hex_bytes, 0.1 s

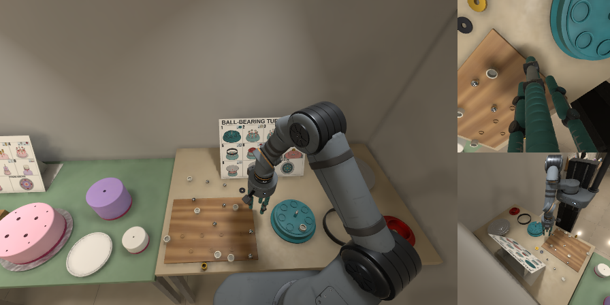R 118 785 435, 0 100 -1, 100 0 3, 40. Base. Camera 886, 0 73 68, 100 0 0

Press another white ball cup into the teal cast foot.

871718839800800800AF8800800800
